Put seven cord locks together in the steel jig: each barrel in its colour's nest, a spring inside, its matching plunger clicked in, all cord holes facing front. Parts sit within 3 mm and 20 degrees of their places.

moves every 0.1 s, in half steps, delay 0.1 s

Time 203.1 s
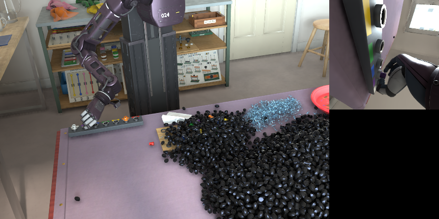C530 R405676538420558482519497402010t514524591i515555592m505537562r491534555l482533550e399625619

hold
hold
hold
hold
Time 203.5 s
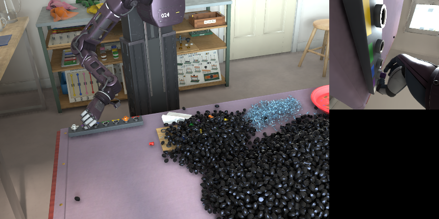C530 R405676538420558482519497402010t514524591i515555592m505537562r491534555l482533550e399625619

hold
hold
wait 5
R502492501
R502484501
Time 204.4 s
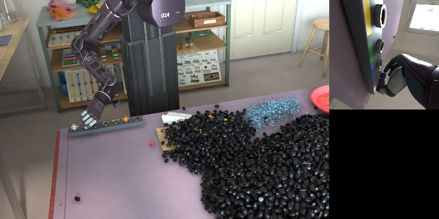C530 R405676539420558483519497402010t514524591i515555592m505537562r491534555l482533550e399625619

R502478501
R503474499i500499500e499496508
R515468495504498491500t500503499i500497499m500500499r500500499l501500499e494494504
R530468491508494482500t500501500i500499500m500500501r500500501l501500500e488486493
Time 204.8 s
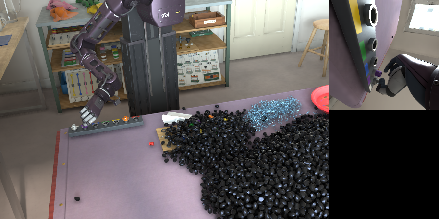C530 R406672538421559483519497402009t514524591i515555592m505537562r491534555l482533550e398623620

R547474485513492475500t500503499i500497499m500500499r500500499l500500499
R557484483515490469500t500499500i500500501m500500501r500500501l500500501
R562490481517490466500t500501499i500498499m500500499r500500499l500500499
R562494481517490466500t500501499i500498499m500500498r500500498
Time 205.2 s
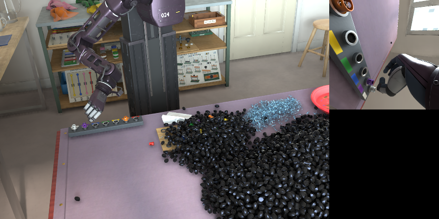C530 R415668536434574484525501403007t515526590i515553592m505536562r491534555l482533550e396621615

R565496480517490466500t500500501i500501500m500500501r500500501l501500500
R565496480517488466500t500500501i500501501l500500501
R562496481517488466500
R561496480517490466500
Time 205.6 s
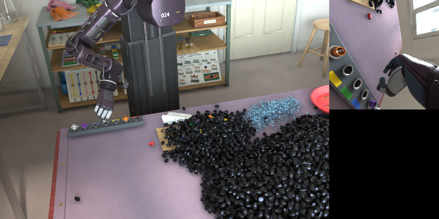C530 R429667532455589489533506406006t515526591i515553592m505536562r491534555l482533550e396621607

R561498480517490466500
R563498479517490466500
R562498481517490466500
R562498481517490466500
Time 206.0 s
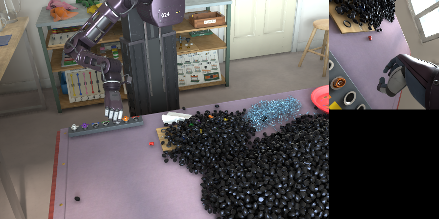C530 R442667528477597498541508409006t515526591i515553592m505536563r491534556l482533550e398620599

R562498481517488466500
R561498478517488466500
R561500478517490466500
R562500481517490466500
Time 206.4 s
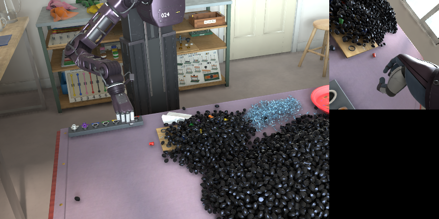C530 R455667524501600509550508414006t515526591i515553592m505536563r491534556l482533550e401621591

R562500481517490466500
R562502481517490466500
R561506480517490466500
R558512481516490468500
